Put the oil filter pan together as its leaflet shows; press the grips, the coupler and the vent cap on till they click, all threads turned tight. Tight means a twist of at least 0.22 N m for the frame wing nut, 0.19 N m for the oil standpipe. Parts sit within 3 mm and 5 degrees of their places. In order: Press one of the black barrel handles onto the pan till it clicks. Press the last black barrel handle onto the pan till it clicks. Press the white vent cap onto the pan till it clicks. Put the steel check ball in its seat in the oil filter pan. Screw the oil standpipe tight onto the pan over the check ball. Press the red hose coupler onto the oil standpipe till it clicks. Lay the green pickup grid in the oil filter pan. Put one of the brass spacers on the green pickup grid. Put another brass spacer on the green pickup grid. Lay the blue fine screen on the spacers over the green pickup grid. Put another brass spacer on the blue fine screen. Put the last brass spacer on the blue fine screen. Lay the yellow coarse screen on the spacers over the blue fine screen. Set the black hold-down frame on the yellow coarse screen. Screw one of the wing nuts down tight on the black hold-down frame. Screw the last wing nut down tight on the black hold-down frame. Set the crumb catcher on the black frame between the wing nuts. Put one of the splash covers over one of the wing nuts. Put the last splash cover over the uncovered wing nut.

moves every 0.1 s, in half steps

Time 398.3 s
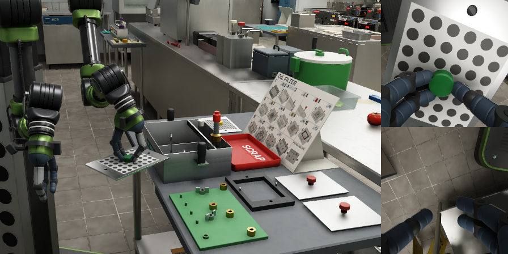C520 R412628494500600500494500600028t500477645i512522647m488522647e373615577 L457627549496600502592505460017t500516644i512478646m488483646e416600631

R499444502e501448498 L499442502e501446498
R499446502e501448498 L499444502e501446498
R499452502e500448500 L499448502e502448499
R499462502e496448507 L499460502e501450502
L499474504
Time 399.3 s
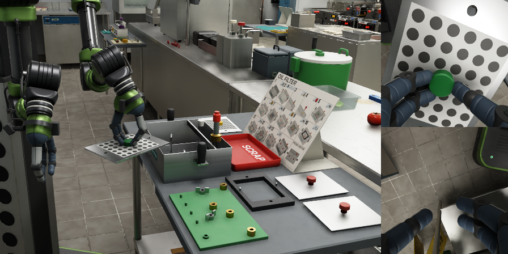C520 R412617494500600500494500600028t500477645i512522647m488522647e373602578 L457615549496600502592505460017t500516645i512479646m488484646e416587632

hold
B501501507
B502504519
B503507534
B504509547
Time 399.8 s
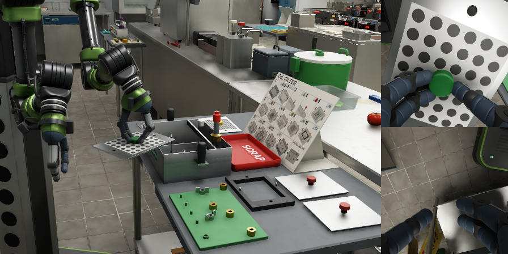C520 R423617499500600500487500599028t500477645i512522647m488522647e377602580 L463615556496600502594505467017t500516645i512479646m488484646e417587635

B505511558
B505513567
B505514573
B506515575
B506514573
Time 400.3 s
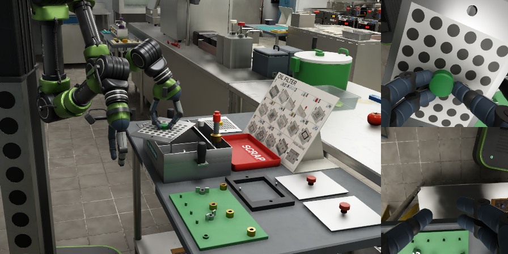C520 R455617521500600500465500594028t500477645i512522647m488522647e392602589 L481615586495600501599505489017t500516645i512479646m488484646e417587654

B505513569
B504512561
B504510551
B504507538
B502505524
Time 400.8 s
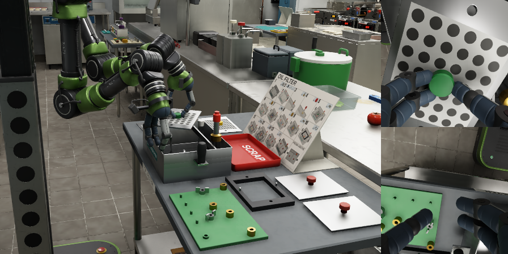C520 R479616548500600500446500584028t500477645i512522647m488522647e404602601 L491615617495600499599505510017t500516645i512479646m488484646e415587668

B501502510
hold
hold
hold
hold
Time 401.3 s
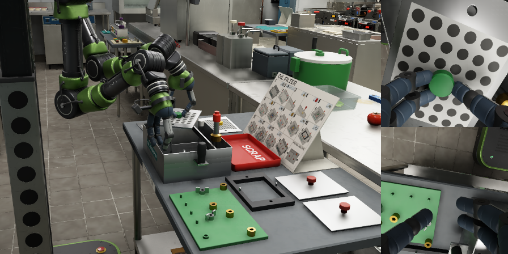C520 R480617549500600500445500583028t500477645i512522647m488522647e404602602 L492615618495600500599505511017t500516645i512479646m488484646e415587670

hold
hold
hold
hold
L496510499500478500500
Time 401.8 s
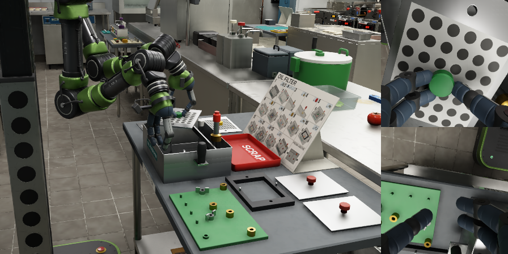C520 R480617549500600500445500583028t500477645i512522647m488522647e404602602 L492615618495600500599505512017t500516645i512479646m488484646e415587670

L495528497500454500500
L492556494500432500500
L492576494499424498500
L493582496499440498500
L496572499499464498500
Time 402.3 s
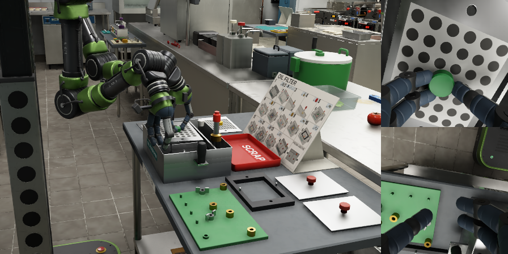C520 R480617549500600500445500583028t500477645i512522647m488522647e404602602 L491630617496600497584505554017t500516645i512479646m488484646e415585667

L496546501500486500500
hold
hold
hold
hold
L499498498503500497500
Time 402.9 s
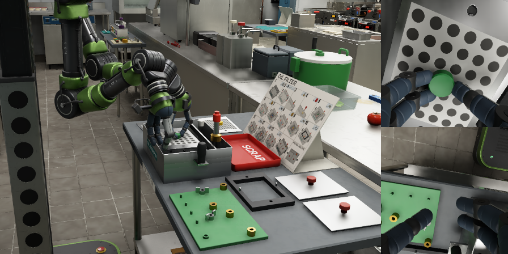C520 R480617549500600500445500583028t500477645i512522647m488522647e404602602 L491634617496600497582505557017t500516645i512479646m488484646e415585667

L501502498505502495500
L501506498
L500508500
L499510502
L499508502
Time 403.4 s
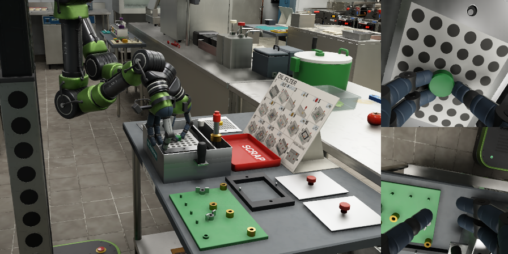C520 R480617549500600500445500583028t500477645i512522647m488522647e404602602 L491637616498600499583502556017t500516645i512479646m488484646e415585666

L499508502
hold
L496498501
hold
hold
hold
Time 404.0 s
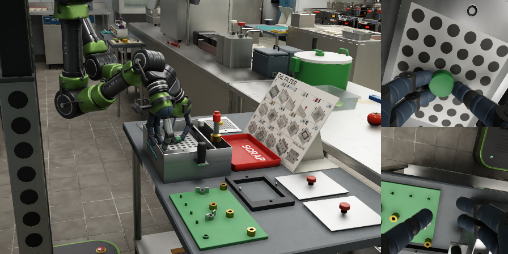C520 R480617549500600500445500583028t500477645i512522647m488522647e404602602 L491638617499600499583502556017t500516645i512479646m488484646e415585666

L499516502
L499538502
L499560502
L496570501
L496566501
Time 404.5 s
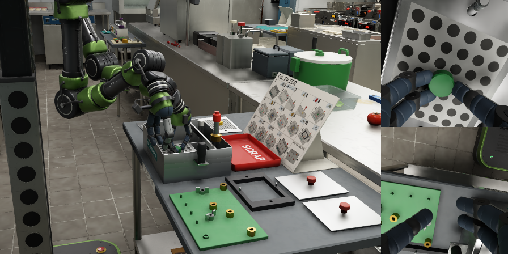C520 R480617549500600500445500583028t500477645i512522647m488522647e404602602 L492649617498600500583502556017t500516645i512479646m488484646e415585666

L496558501t500490496i500511496m500508497
L499536502t500496499i500504499m500503499
L499518502t500501500i500499500m500499500
Lt500502500i500498500m500498500
R501500502 Lt500503500i500497500m500497500
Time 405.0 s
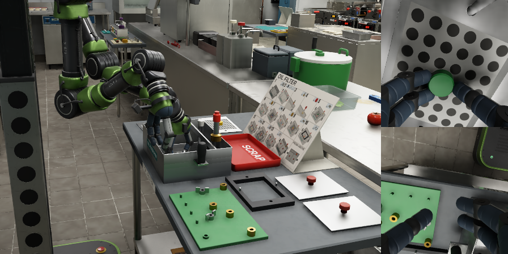C520 R480617549500600500445500583028t500477645i512522647m488522647e404602602 L492655617499600499583502556021t500518645i512477646m488482646e416584665

R521506494500496500500 Lt500504500i500496500m500496500
R551514489500492500500 L496496501t500509500i500495500m500493500
R593524484500486500500 L495474503t500510500i500497500
R627534487500482500500 L489448507i500501500
R648540505499476498500 L471414524500498500500t500502500m500499500
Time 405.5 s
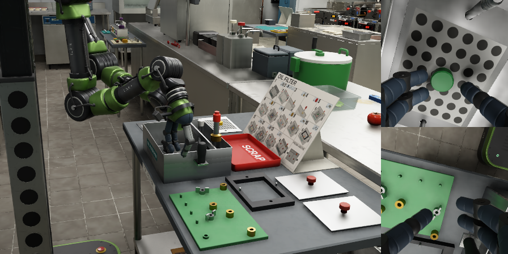C520 R494621547499600500439500579028t500477645i512522647m488522647e414602596 L491652617499600499583501556037t500528645i512472646m488475646e415585666

R654544526499474498500 L448394547
R645544549499476498500 L426384573t500498500
R626548562499478498500 L413390593502498499500
R594572560501484498500 L406414614502496499500
R564594547501488498500 L406442630
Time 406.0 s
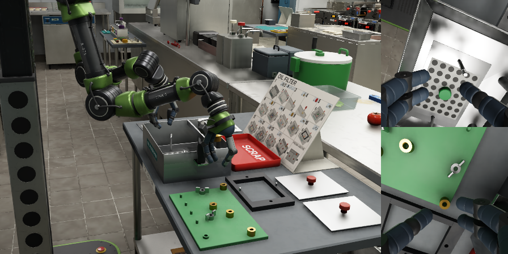C520 R525634557499600500426499567028t500477645i512522647m488522647e432599592 L475628635500600499581500558035t500526645i512474646m488475646e401595679

R535598532 L416468644502494501500
R520582520499496496500 L428486651
R507550511 L446516657502494501500
R502524506499498498500 L461544659
L479564658502496499500
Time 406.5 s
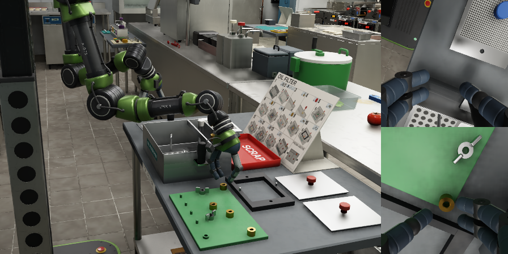C520 R530648560500600500424500565028t500477645i512522647m488522647e433599593 L462630668500600499579501561035t500526645i512474646m488475646e381602699

L493570657502496499500
L506570651
L517566642502496499500
L520554615
L518540584501498498500
